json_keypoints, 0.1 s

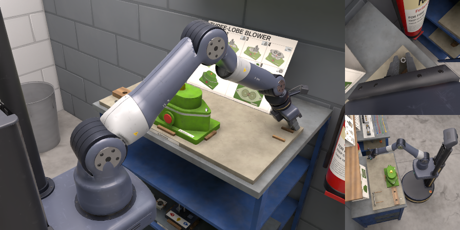R 746 -180 34, 53 -25 -81, -42 -91 0, 21. Base. Camera -256 -579 685, 59 61 -53, 72 -70 0
{"arm": {"points": [682.8, -150.9, 131.9, 754.4, -161.9, 34.1, 737.4, -198.8, 34.2]}, "base": [0.0, 0.0, 0.000]}

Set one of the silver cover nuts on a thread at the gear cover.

{"arm": {"points": [683.0, -151.0, 132.0, 750.2, -171.4, 34.2, 741.8, -189.5, 34.2]}, "base": [0.0, -0.1, 0.000]}
